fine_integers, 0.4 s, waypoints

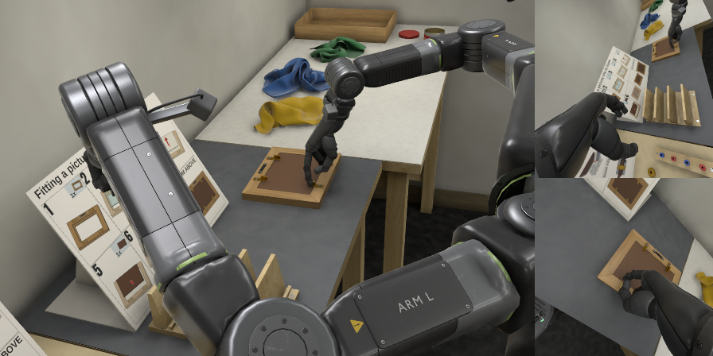R 440 -318 58, -40 -5 -91, 91 11 -41, 0, tips 33 78 94, 29 110 121, 5 40 64, -10 38 59, -22 38 54. L 495 281 323, 0 0 -100, -66 75 0, 59, tips 15 -10 125, 24 -84 126, 7 -84 126, -10 -41 66, -21 -39 59. Base. Camera 40 801 754, 39 -77 -51, -90 -42 -6
43962,-31788,5821,-18713,-21204,4505,0,3300,7774,9398,2913,11001,12141,529,4025,6427,-992,3765,5866,-2163,3753,5448,49538,28074,32312,10999,-29396,32,5942,1483,-969,12479,2382,-8404,12580,680,-8418,12551,-994,-4070,6595,-2111,-3924,5925,0,0,0

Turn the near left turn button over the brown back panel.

43862,-31447,8701,-18739,-21201,4492,0,3300,7768,9394,2834,10956,12076,523,4023,6434,-999,3766,5828,-2134,3749,5444,49530,28085,32314,10998,-29394,45,5972,1544,-1012,12474,2378,-8349,12579,674,-8369,12555,-996,-4069,6608,-2157,-3924,5857,12,-10,-1
